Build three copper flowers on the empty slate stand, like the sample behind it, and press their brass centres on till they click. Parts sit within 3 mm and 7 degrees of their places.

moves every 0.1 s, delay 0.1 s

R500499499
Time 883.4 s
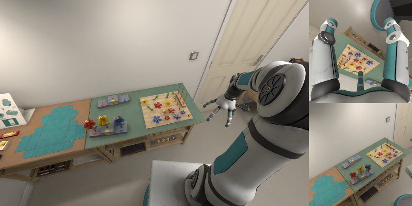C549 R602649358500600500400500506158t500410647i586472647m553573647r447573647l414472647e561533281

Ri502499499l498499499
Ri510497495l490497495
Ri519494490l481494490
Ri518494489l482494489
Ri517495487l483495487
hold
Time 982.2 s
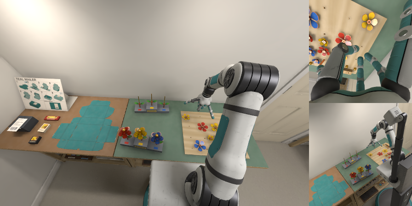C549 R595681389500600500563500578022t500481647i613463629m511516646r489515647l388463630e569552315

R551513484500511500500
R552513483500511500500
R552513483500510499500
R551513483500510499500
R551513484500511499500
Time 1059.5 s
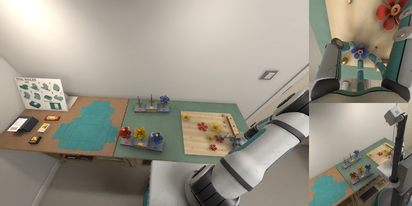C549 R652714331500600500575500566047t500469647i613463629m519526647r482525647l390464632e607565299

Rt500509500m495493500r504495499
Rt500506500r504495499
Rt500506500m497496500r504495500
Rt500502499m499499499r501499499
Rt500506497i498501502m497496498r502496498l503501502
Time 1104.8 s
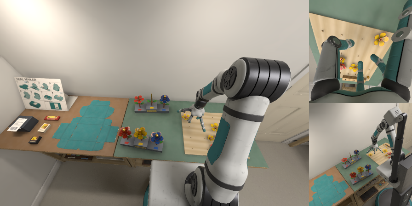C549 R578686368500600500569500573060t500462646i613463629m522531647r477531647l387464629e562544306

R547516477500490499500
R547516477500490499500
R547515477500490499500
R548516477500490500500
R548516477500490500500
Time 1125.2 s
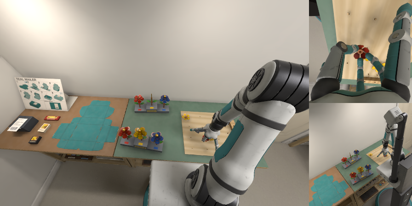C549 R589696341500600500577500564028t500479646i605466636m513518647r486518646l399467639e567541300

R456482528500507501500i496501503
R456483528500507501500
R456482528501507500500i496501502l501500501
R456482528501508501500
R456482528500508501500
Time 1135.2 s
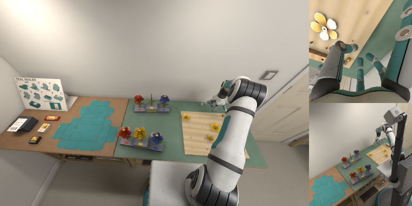C549 R633697402500600500546500589031t500476647i613463629m514519647r486519647l389464631e591581327

R552515494500490499500
R544517494500491499500
R533518495501494499500
R518517497501497499500
R507513499
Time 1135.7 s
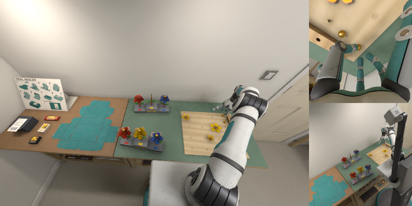C549 R656707400499600500532500595031t500476647i613463629m514519647r486519647l389464631e601599327

R501507499500499499500
hold
R499499499500500500500
hold
hold
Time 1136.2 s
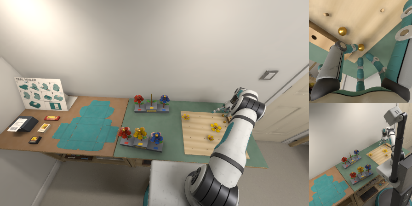C549 R657710400500600500531500595031t500476647i613463629m514519647r486519647l389464631e602601327

hold
hold
R498498499
R496499500
R497499500
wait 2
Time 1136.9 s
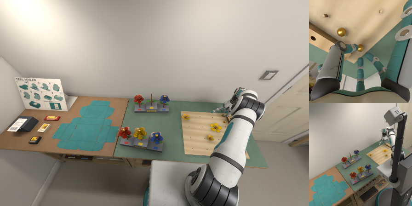C549 R657710400500600500531500595031t500476647i613463629m514519647r486519647l389464631e602601327

R499502498
R499507498
R499511498
R499513499
R499510499
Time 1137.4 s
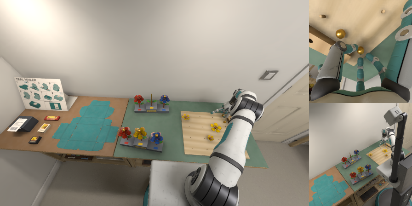C549 R657714399500600500531500595031t500476647i613463629m514519647r486519647l389464631e602604328

R499506499
R499501499
hold
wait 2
Rt500502500m499499500r501498500l498499498
Rt500505500m497496500r503496500
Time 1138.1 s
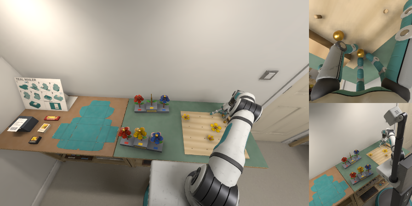C549 R656716399500600500531500595030t500477647i613463629m514519647r486519647l389464631e602605328

Rt500505500r504495500
Rt500505500m497496500r504495500
Rt500505500m497496500
Rt500504498i499500501m498497498r502497498
Ri497501503m498497498r502497498l501500501
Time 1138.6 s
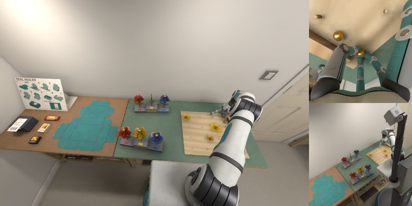C549 R656716399500600500531500595018t500483647i612463629m510514647r490514647l389464631e602605328

Rt500503497i495502504r502497497l503501503
Ri494502505m498498499r502497498l504501503
Ri494502505l504501503
Rl503501503
R499497499i495502504l505502504
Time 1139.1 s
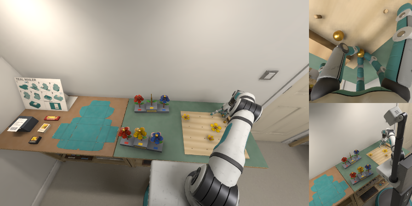C549 R656716399500600500531500595018t500483646i605466636m510514646r490513646l394465635e602605328

R499490499t500504499i494502504l505502504
R499481499i494502504m498498498
R495470499500501500500i495501503
R488463500500502500500t500504498l502500501
R474467502500505500500i497501502r502496498
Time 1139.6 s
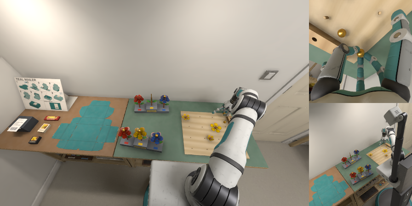C549 R654705400500600500533500595017t500483646i598468640m510514646r490513646l399467639e600595327

R460476503500507500500l502501501
R451482505500509500500i498501501l503501502
R447484505500510500500t500504498m498497499r503496498l503501502
R446485504500510500500i498501501l503501502
R446484504500510501500
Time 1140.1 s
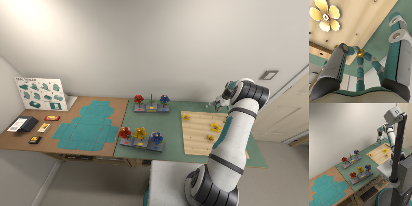C549 R629695402501600500548499588017t500484646i595469642m510513646r490513647l403468641e587577327

R447484505500510501500
R447484505499510501500
R447485504499510500500
R447485504500510500500
R447484505500510501500
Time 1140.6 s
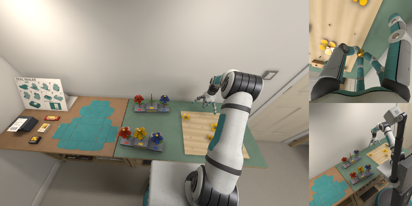C549 R600687405501600500564500577017t500484646i594470643m510513646r490513647l404469642e573566326

R447484505500510501500
R447485505500510500500
R447485505500510500500
R447484505500510501500
R448484504500510501500
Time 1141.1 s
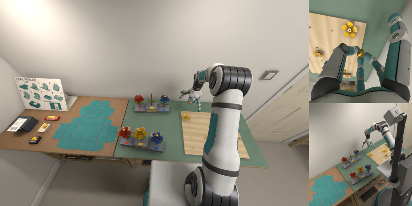C549 R572679409501600500577500564017t500484646i594470643m510513646r490513647l404469642e559559324

R448484504500510501500
R448485504500510501500m497498499r502496498l501501500
R448485505500510500500
R447486505500510500500m497498498l502501501
R447487505500510501500
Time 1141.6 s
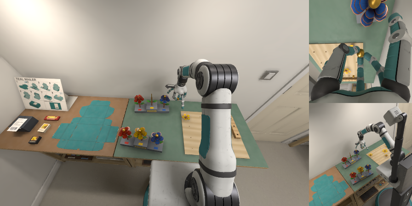C549 R540671412501600500589500546017t500484646i594470643m510513646r490513647l405470642e547557323

R448487505500510501500
R448487505500510500500
R447487505501510500500
R447487504501510501500
R448488504500510501500
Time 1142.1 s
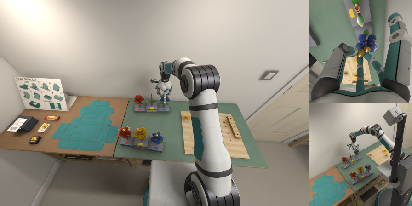C549 R511664415500600500596500528017t500484646i594470643m510514646r490513647l406470643e535560324

R448489505500510501500
R447490505500510500500
R447492504500510500500
R447496504500510501500
R449499504500510501500
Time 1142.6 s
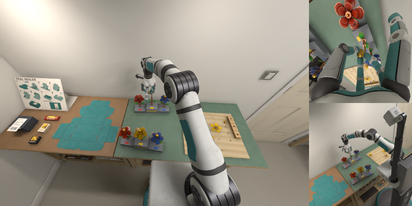C549 R484661418500600500599500511017t500484646i594470643m510514646r490513647l406470643e522569327

R453502504500509501500
R463511503501507500500
R476520501501505500500
R489520500
R497514499
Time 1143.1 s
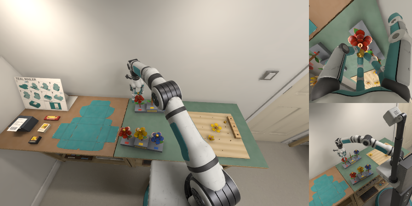C550 R467668420501600500600499499017t500484646i594470643m510514646r490513647l406470643e513583331

R501506499500500501500
hold
hold
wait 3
R503499498t499505497m499498499r503496497
hold
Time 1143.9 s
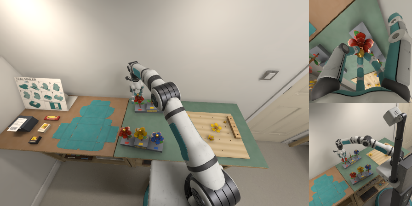C550 R467670420500600500600500499017t500484646i594470643m510514646r490513647l406470643e513583331

hold
hold
hold
R501500499
R501502499
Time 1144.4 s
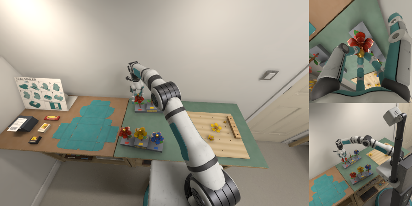C549 R467671420500600500600500499017t500484646i594470643m510514646r490513646l406470643e513583331

R501504498
R501504498
R501504498
R501504499
R501505499
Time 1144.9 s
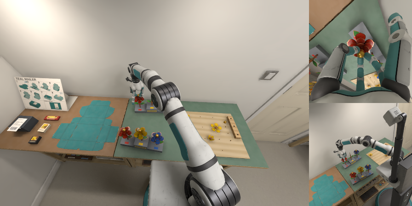C549 R467673420500600500600500499017t500484645i594470643m510514646r491513646l406470643e513584332

R502505498
R502504498
hold
Rt499503499m496498499r503497499
R501499499
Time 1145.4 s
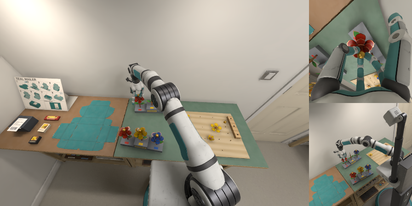C549 R467673420500600500600500499016t500484645i594470643m511513646r491513645l406470643e512585332

hold
hold
hold
hold
R501498499
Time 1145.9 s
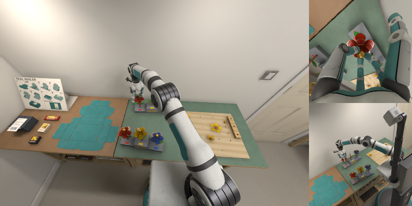C549 R467673420500600500600500499017t500484646i594470643m510513647r491513646l406470643e512585332

hold
hold
hold
R501499498
Rt500502499m498499499r502499499
Rt500500499m500499500r500499500
